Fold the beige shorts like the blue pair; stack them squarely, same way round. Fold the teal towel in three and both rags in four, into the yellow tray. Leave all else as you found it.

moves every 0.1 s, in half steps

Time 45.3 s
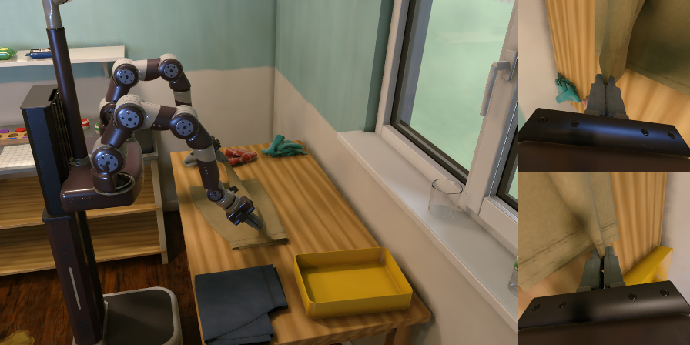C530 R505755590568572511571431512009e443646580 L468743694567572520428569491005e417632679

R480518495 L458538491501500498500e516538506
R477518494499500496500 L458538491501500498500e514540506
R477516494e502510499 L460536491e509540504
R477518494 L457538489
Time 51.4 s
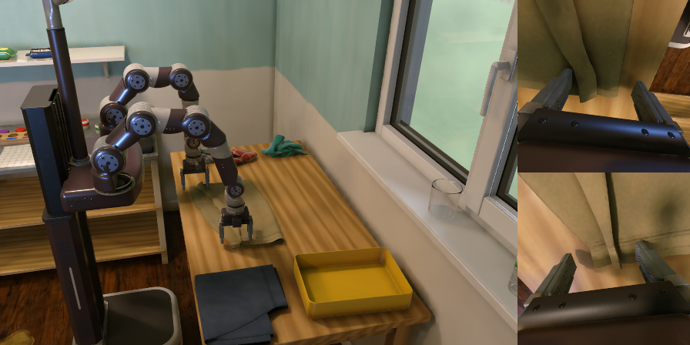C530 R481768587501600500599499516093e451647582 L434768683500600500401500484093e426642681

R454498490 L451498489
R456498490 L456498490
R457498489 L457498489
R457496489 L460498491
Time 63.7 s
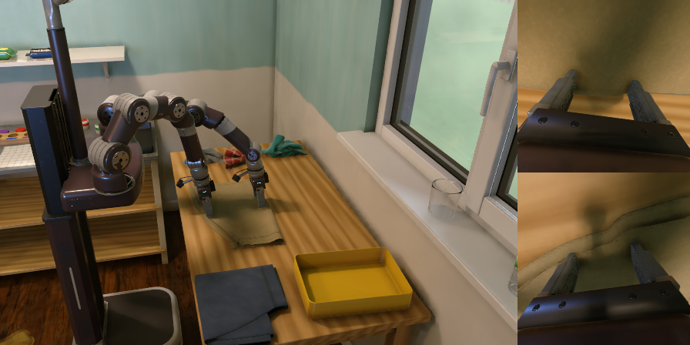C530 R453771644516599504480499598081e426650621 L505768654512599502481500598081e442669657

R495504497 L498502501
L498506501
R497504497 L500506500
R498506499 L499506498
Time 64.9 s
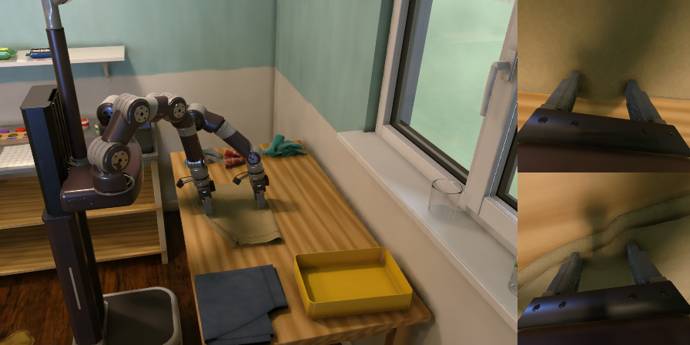C530 R453772644516599504480499598062e426650621 L505771654512599502480500598062e442674658

R497506497500500500490 L498506501502500499490
R497506497498500501500
L498506501500500500500
R497506497498500501492 L498506501500500500490
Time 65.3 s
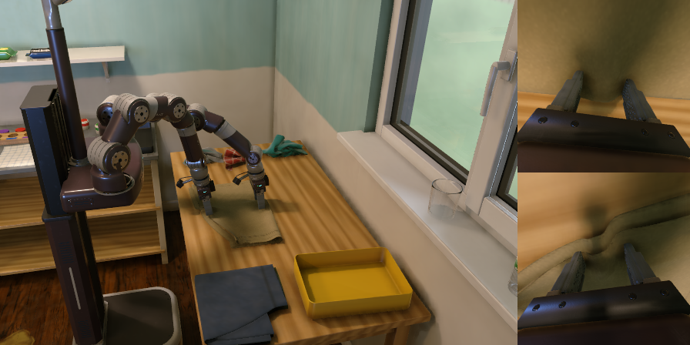C530 R453772644516599504480499598062e426650621 L505771654512599502480500598061e442674657

L498506501500500500490
hold
L498506501500500500503
R497506497498500501490 L498506501500500500493
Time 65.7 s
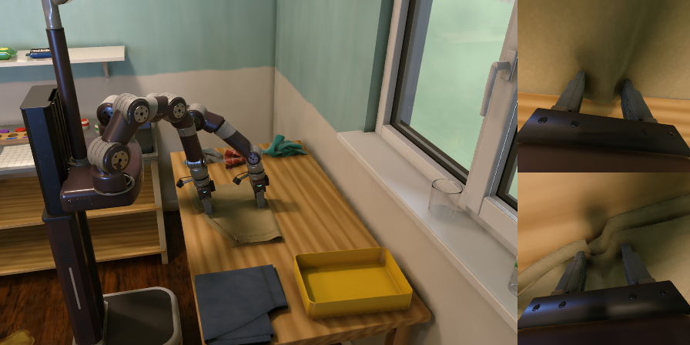C530 R453771644516599504480499598046e426650621 L505771654511599502480500598055e442674658

R497506497498500501490 L498506501502500499490
R497506497498500501503
hold
R497506497498500501490 L498506501500500500490
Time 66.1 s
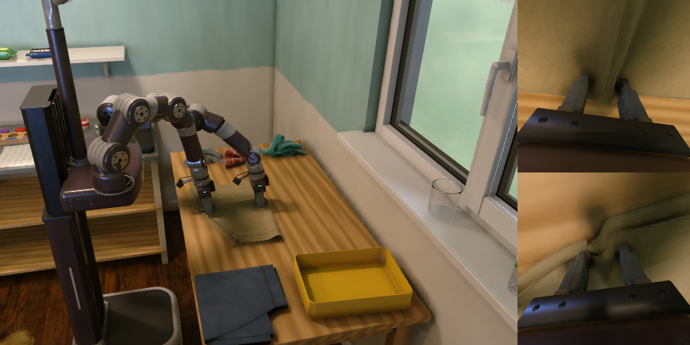C530 R453772644516599504480499598048e426650621 L505771654512599503480500598037e442674657

R497506497498498501490 L498506501500500500490
R497508497498498501490 L498506501500500500503
hold
R496506495498500501490 L498506501500500500490
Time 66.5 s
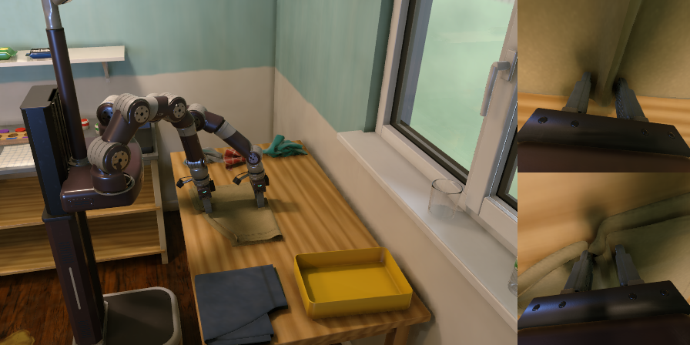C530 R453772645515599504479499598030e426650621 L505771654511599502480500598037e442674657

L498506501500500500490
R498506494498500501503
hold
R497506497498500501490 L498508501501500498490
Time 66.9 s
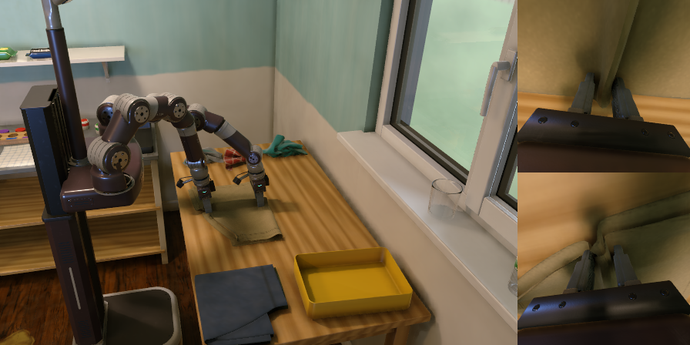C530 R453771644515599504480499598030e426650621 L505771654511599502480500598030e442674658

R498506499498500501490 L498506501501500498490
hold
hold
R497508497500500500490 L498508501500500500490
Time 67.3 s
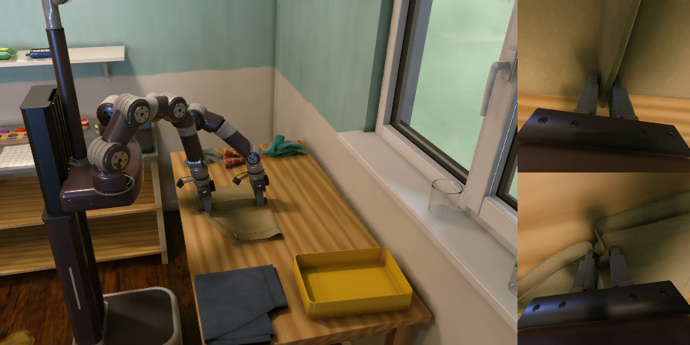C530 R453771644515599504480499598021e426650621 L505771654512599502480500598022e442674657

R497506497500500500490 L498506501500500500490
L498506501500500500497
hold
R496506495498500501492 L498508499500500500492
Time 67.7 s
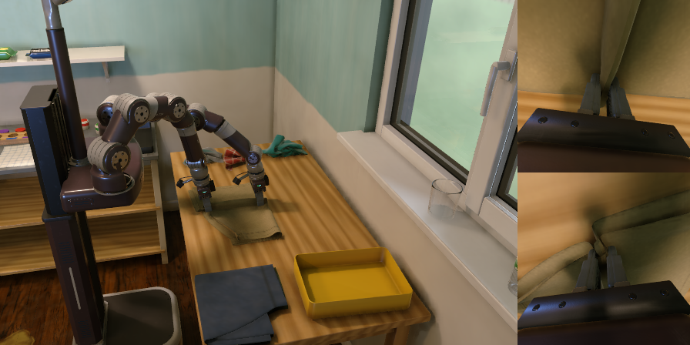C530 R453771644516599505480499598012e426650621 L506771654512599502480500598016e442674658

hold
R497508497 L498506501
hold
R497506497498500501494 L498506501501500502494
hold
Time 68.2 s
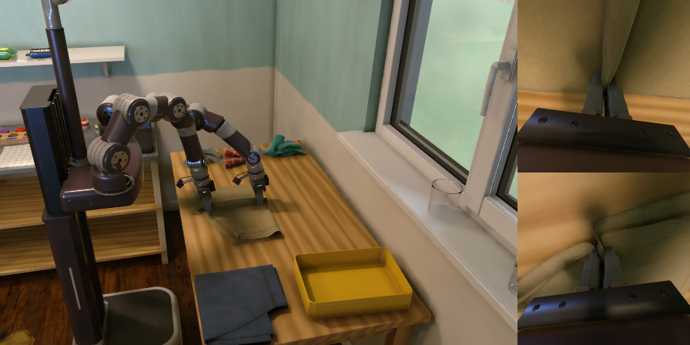C530 R453771644516599504480499598011e426650621 L505771654512599503480500598010e442674657

L498508499500502500495
L498508499500502500495
L498506501500500500495
hold
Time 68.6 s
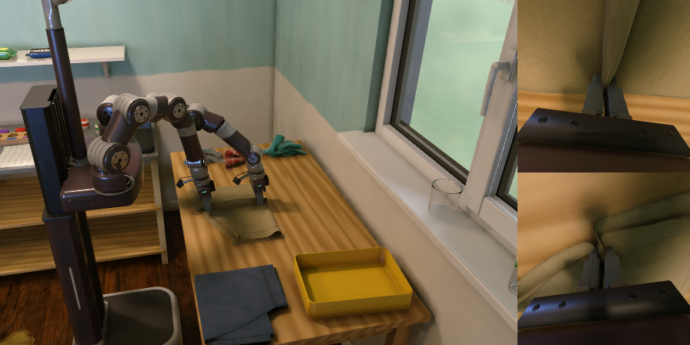C530 R453771644516599504480499598011e426650621 L505771654512599503480500598010e442674657

hold
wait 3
R497500497 L498500501
R495494497 L496494499
R495484497 L496484499
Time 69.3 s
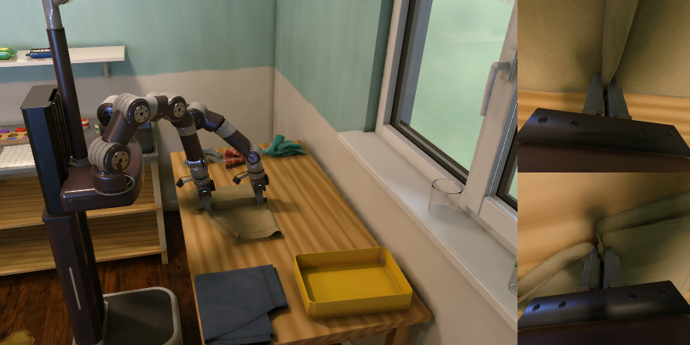C530 R453771644516599504480500598010e426649621 L505770654512599503480500598010e442673657

R495472497 L496472499
R494462500 L496462499
R493460498 L496456499
R493458498 L496456499
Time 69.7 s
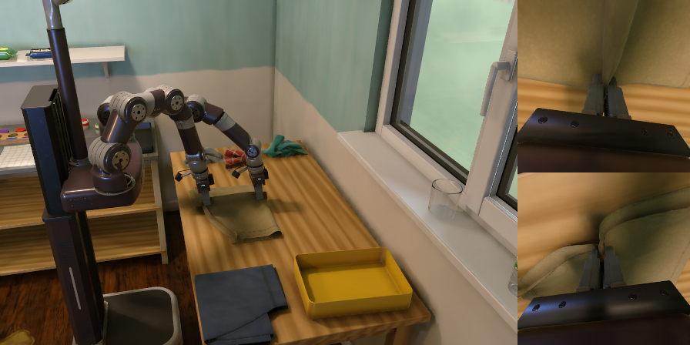C530 R452762644516599504480499598010e424643620 L505762654512599502480500598009e442665657

R495458497 L496456499
R493458498499500502500 L496456499
R493460498 L496456499
R495464497 L496460499
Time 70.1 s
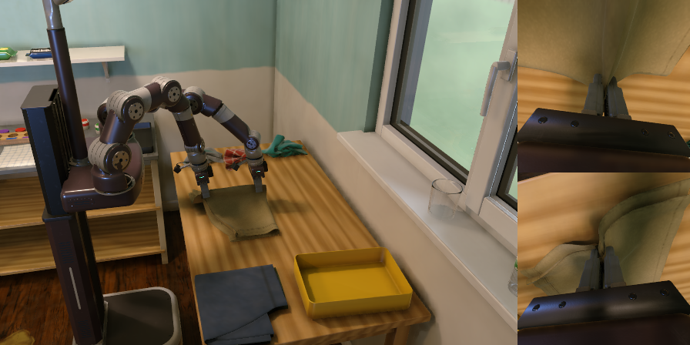C530 R451754644515599503479500598010e422634618 L504753654512599502480500598009e440657657

R495468497 L496464499
R496474499 L498472499
R496484499 L498480499
hold
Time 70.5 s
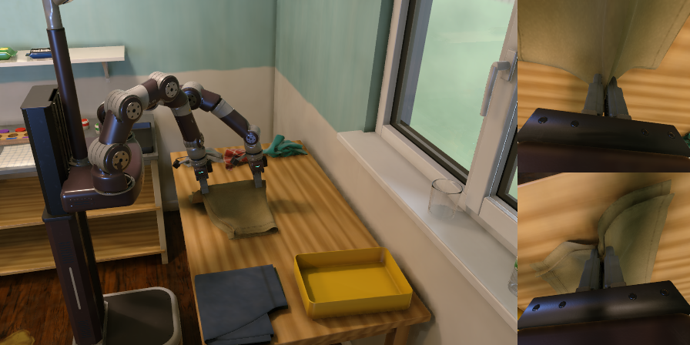C530 R451749644515599503480500598010e421630617 L503748654512599502480500598009e439652657

R498496499
hold
hold
hold
R498488499 L498486499
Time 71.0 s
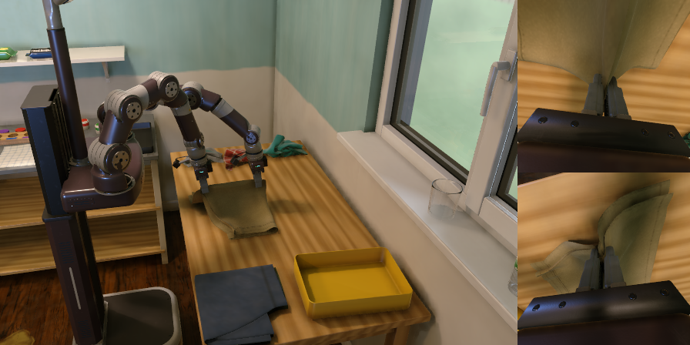C530 R451749644515599503480500598010e421630616 L503749654511599502480500598009e439652657

R496476499 L496474499
R493462498 L493460498
R491450498500502500500 L491448498
R489438497 L489438497
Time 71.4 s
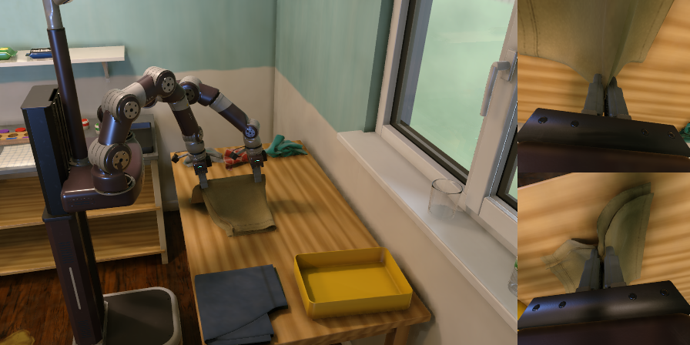C530 R450741644515599504480500598010e418624614 L503741654512599502480500598009e437646657

R487432498 L487430498500500500500
R486430496 L487426498
R484430496 L484428496
R482428497500496500500 L483428499500496500500
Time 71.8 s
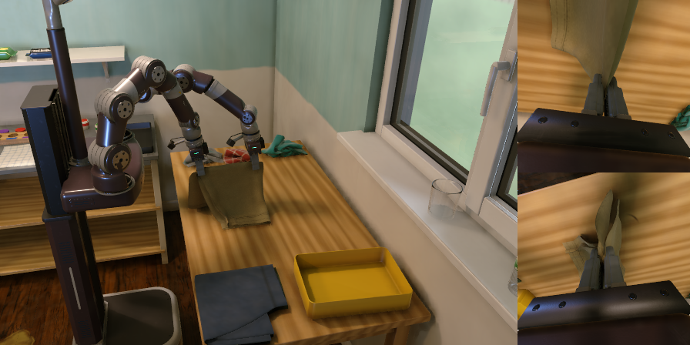C530 R448726643515599504480499598010e412614607 L500726653512599502480500598009e433634657

R480426495498492501500 L480422502500492500500
R479426491498490501500 L475420507500490500500
R478428490500490500500 L474424511500488500500
R485438490500488500500 L477438515500486500500
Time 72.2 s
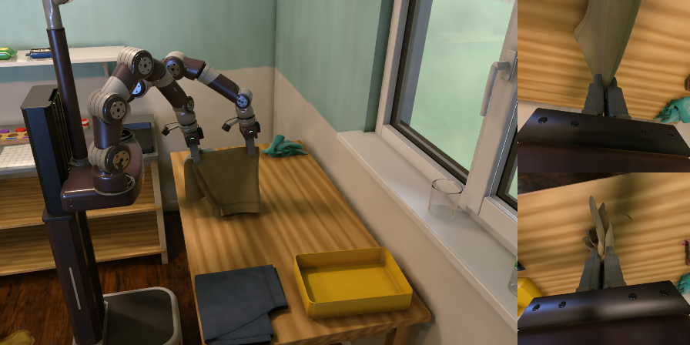C530 R444710641516599505474499596010e404604598 L495710655513599503473501596009e425623658

R491454490498484501500 L480452518501484502500
R500468492498478501500 L484464525498478501500
R507476490498474499500 L483472530498472499500
R509478489498472499500 L482478532498470501500
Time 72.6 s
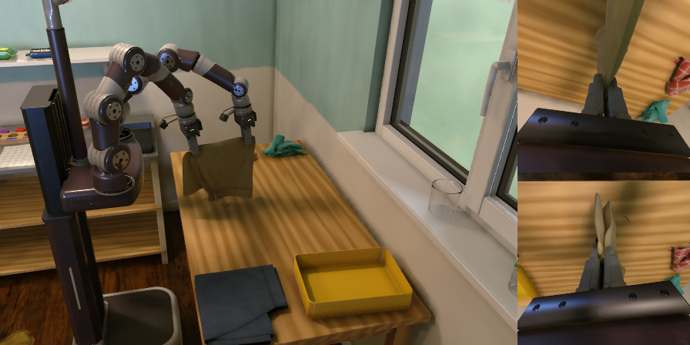C530 R444702639515599506459501591010e401601593 L492702660512599504458502591009e421617661

R511478487498472499500 L483478536498472501500
R513482488498472499500 L484480538499472498500
R516484489497472497500 L484484538499470498500
R518486489497472497500 L487486535498472499500
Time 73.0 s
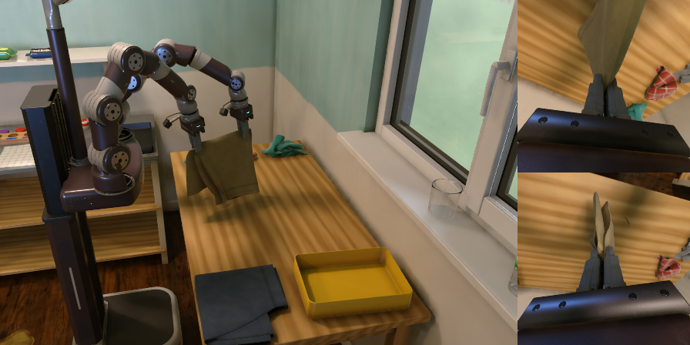C530 R447698637514599507440503580010e401600591 L489698668512599505440503580009e418614664

R518488491497472497500 L489486534497472497500
R521490492496474493500 L490488532496472495500
R526488495495474491500 L492488531494472493500
R530488496495474491500 L494488529494474493500
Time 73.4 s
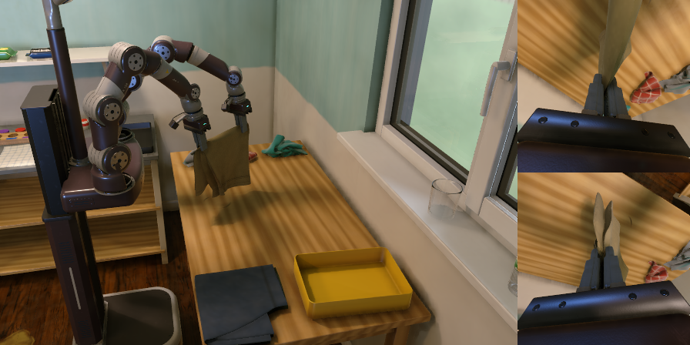C530 R452696635516598507425508565009e402600590 L487696676515599504424509565009e415612668

R534488496495474491500 L494488529496474493500
R537490498495474491500 L495488526495474491500
R539490499493472491500 L493490527493472491500
R540492501493472490500 L495492526493472491500
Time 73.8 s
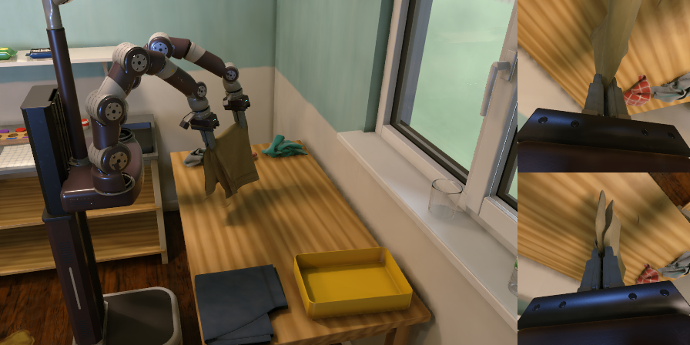C530 R461694635520598507414514548007e405600591 L486694682520598503414516548009e412610671

R540494503495474489500 L496494524494474493500
R541494505497476488500 L497494520495476491500
R543494506498476484500 L497494520496476487500
R543496506497476482500 L499496517495476483500
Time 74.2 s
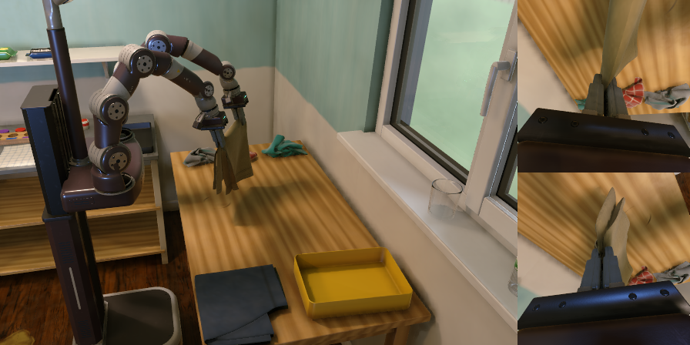C530 R470694636527596508407523530007e409602592 L486694687526596503408524530009e409608673

R544496508496478480500 L501496516495478483500
R546496510498480480500 L503498518495480483500
R551496511498478480500 L505498517495480481500
R550498509498478480500 L506496515496478480500
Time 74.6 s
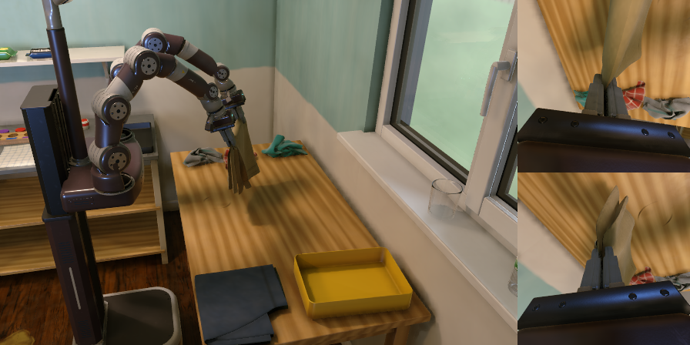C530 R481694638538592511408536513007e412604594 L487694691539592504408538513009e406607674

R548498509498478480500 L506496513497478482500
R546496510498478480500 L508496512495480481500
R544496510500480479500 L507498510495480481500
R544496510502482477500 L509498510498482480500
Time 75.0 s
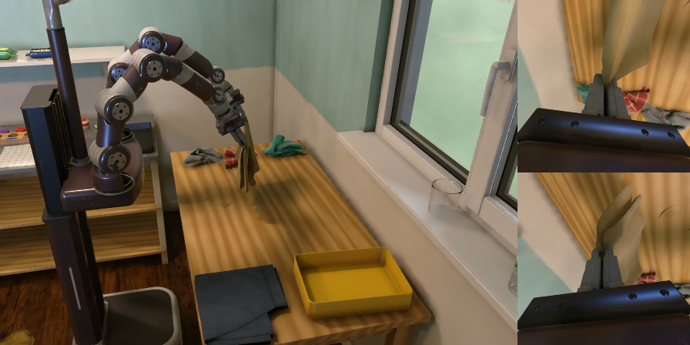C530 R492694641548586517413549498007e416606595 L489694694550586508413550497009e404606674

R542498509504482476500 L512496507500486477500
R541496507507484475500 L516496504499490475500
R540496509509486474500 L516496506501490475500
R536496511509486474500 L517494508503490474500
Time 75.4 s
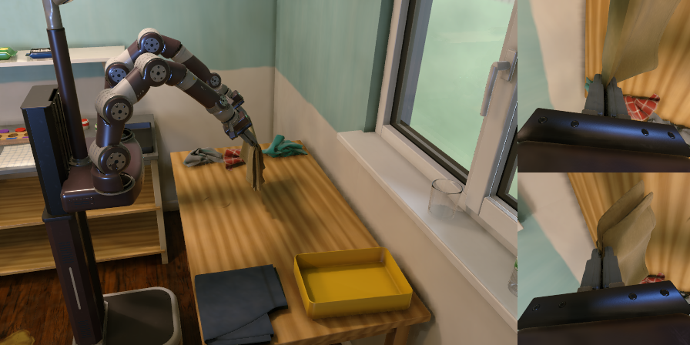C530 R501694643559576527423564490007e419610595 L493694696563576513424564490009e403608674

R534496509510486476500 L517496508504492476500
R529496508510488478500 L516496506502492479500
R524496506509490481500 L515496502503494480500
R518496503506492484500 L513498501501496483500
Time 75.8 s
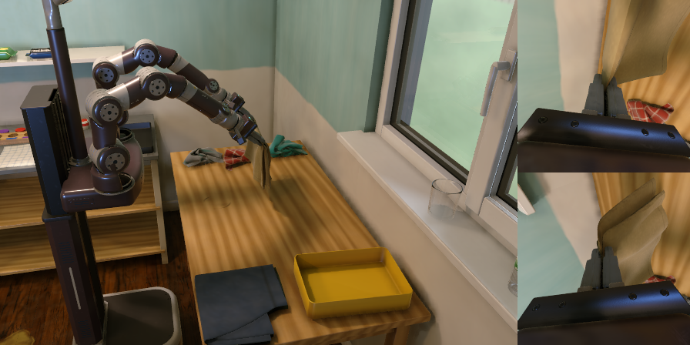C530 R508694645567564537435575487007e418621592 L497694697574565518436576487009e398618672

R511496503505494488500 L506496500501496489500
L502496499500498494500
hold
hold
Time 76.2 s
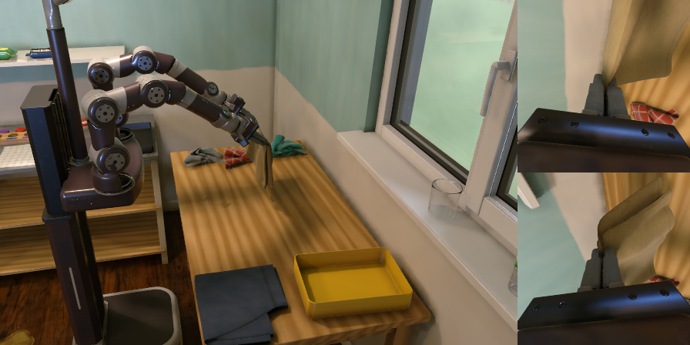C530 R510694646569560540440579487007e417625591 L498694698577561519440579486009e396623672

hold
L498496499
hold
hold
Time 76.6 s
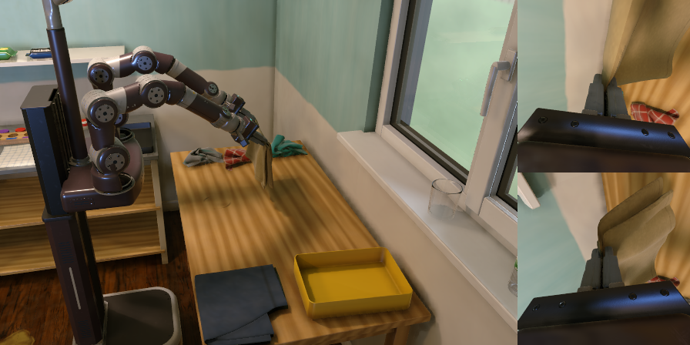C530 R510694646569560540440579487007e417625591 L498694698577561519440579486009e396623672

L497496497
hold
L499496498
hold
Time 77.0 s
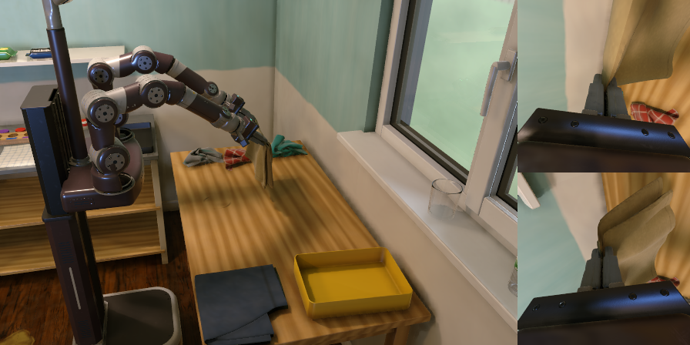C530 R510694646569560540440579487007e417625591 L498694697577561519440579486009e396623671

hold
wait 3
L498496499
B500498500
B499494500
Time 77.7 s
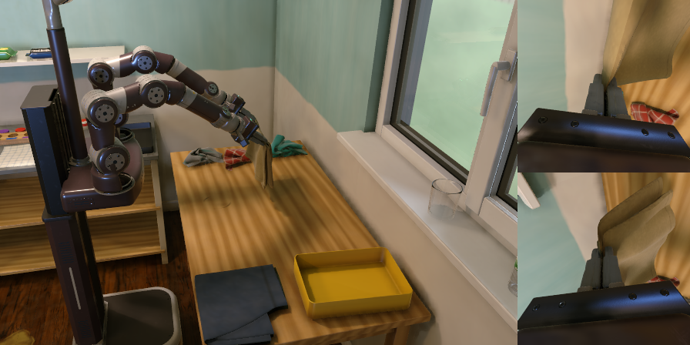C530 R510694646569560540440579487007e417625591 L498694697577561519440579486009e396623671

B497487500
B495480500
B494474500
B493467500
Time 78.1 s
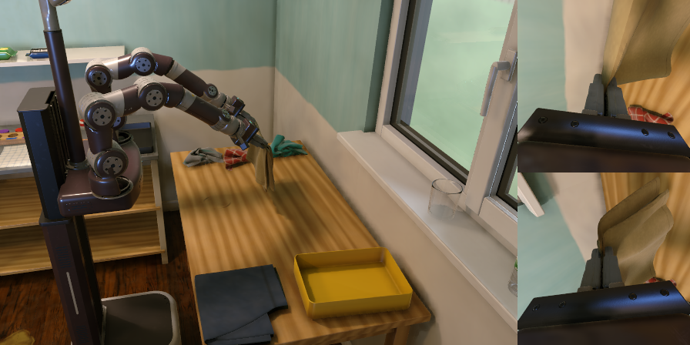C530 R510694637569560540440579487007e417625582 L498694689577561519440579486009e396623663

B492461501
B491456501
B490451500
R499496496 B489446500
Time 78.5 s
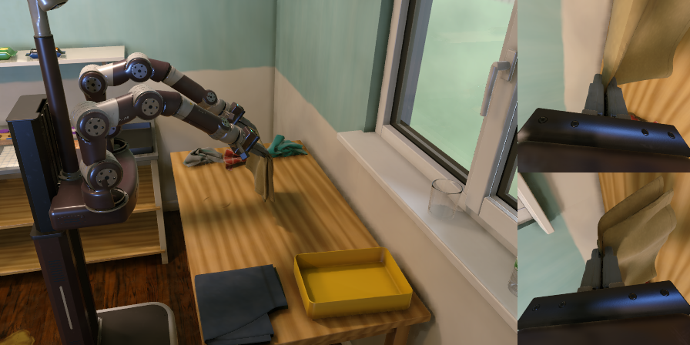C530 R510694618569560540440579487007e417625563 L498694670576561519440579486009e396623644

B488441500
B487438500
B486434501
B486432501
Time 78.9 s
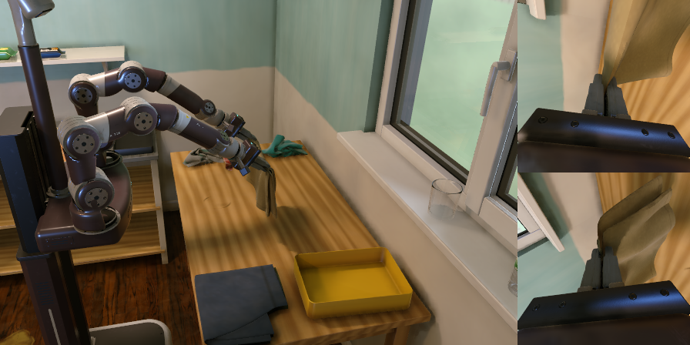C530 R511694591569560540440579487007e418625536 L499694643576561520440579486009e396623616

B486430500
B485429500
B485429501
B485430501
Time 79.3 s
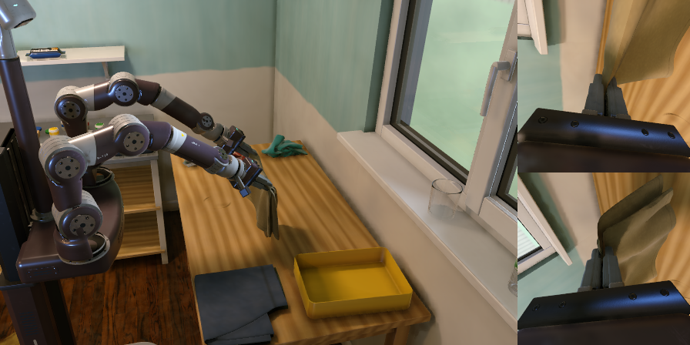C530 R511694559569560540440579487007e418625504 L499694611576561520440579486009e397623585

B486431500
B486433500
B487435500
B487438500
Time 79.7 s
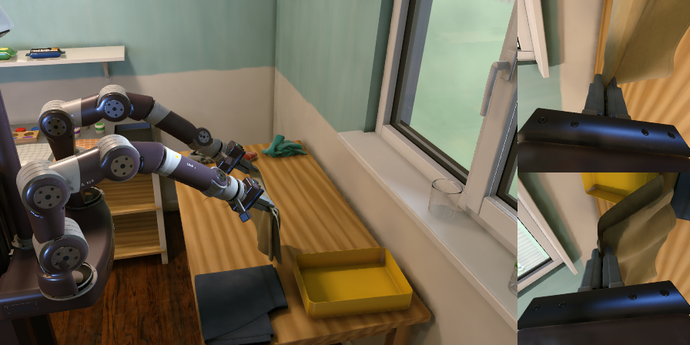C530 R512694529569560540440579487007e419625474 L500694581576561520440579486009e397623555

B488442501
B489446501
B490451500
B490455500
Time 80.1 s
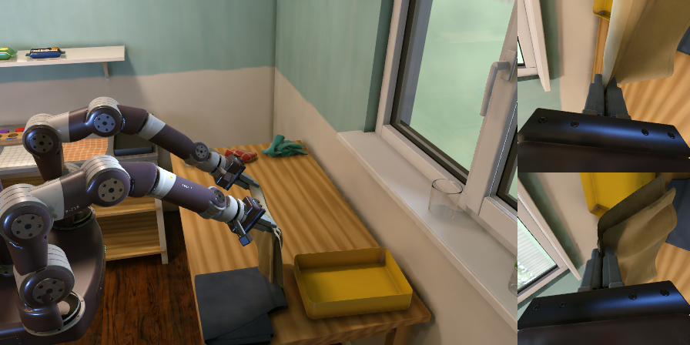C530 R512694505569560541440579487007e419625450 L500693557576561520440579486009e398623530

B492461500
B493467500
B494473500
B496480501
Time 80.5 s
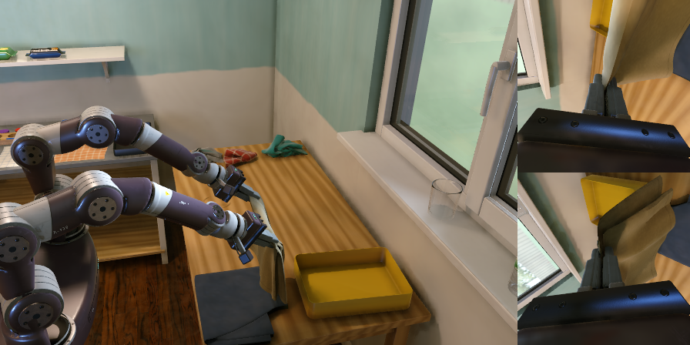C530 R512694490569560541440579487007e419625435 L500694542576561520440579486009e398623515

B498487500
B499493500
hold
hold
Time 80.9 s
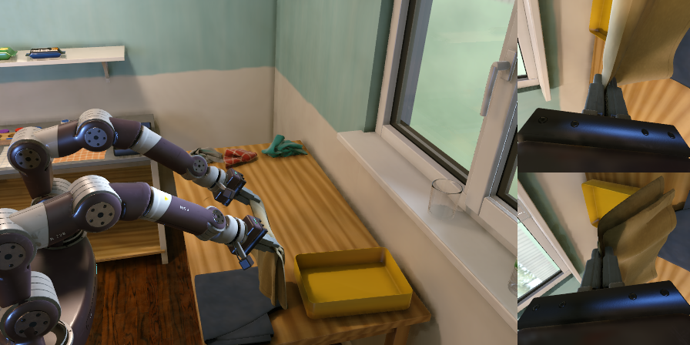C530 R512694486569560541440579487007e420625431 L500694538576561520440579486009e398623511

hold
hold
hold
hold
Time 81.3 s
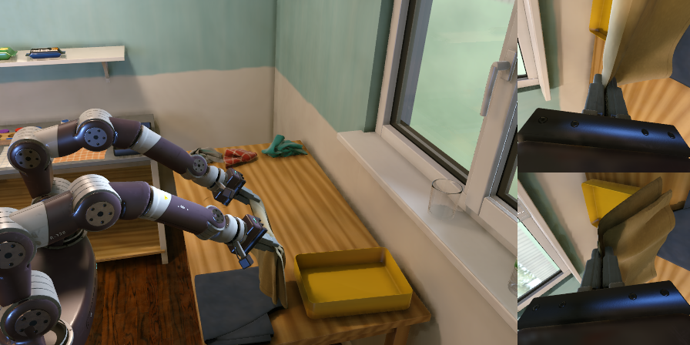C530 R512694486569560541440579486007e420625431 L500694538576561520440579486009e398623511

hold
hold
hold
hold
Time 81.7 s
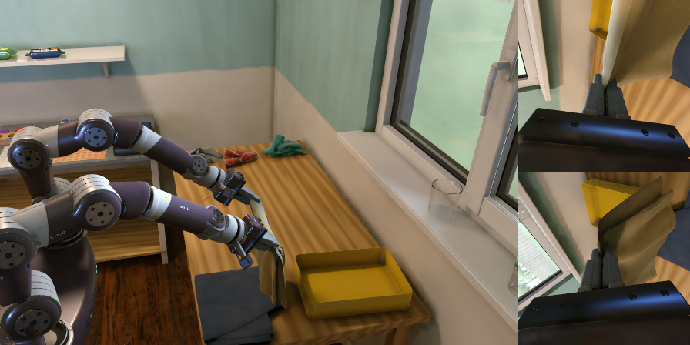C530 R512694486569560541440579486007e420625431 L500694538576561520440579486009e398623511

hold
hold
hold
hold
